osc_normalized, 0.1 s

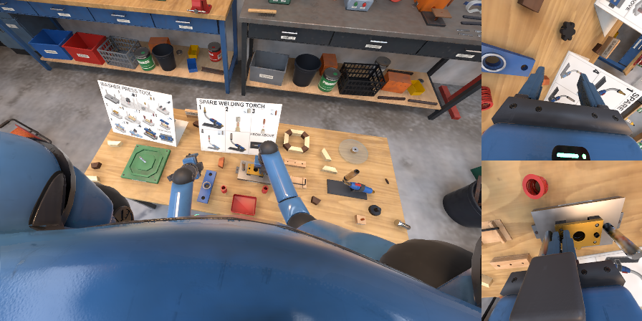R 460 -42 66, 0 0 -100, -4 100 0, 8. L 421 282 137, 63 12 -77, 71 31 63, 65. Base. Camera 90 10 923, 43 7 -90, 17 -99 0

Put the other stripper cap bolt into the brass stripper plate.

[0.005, 0.014, 0.000, 0.003, 0.006, -0.316, 1.00, 0.000, 0.000, 0.000, 0.000, 0.000, 0.000, -0.38, 0.000, 0.000, 0.000]
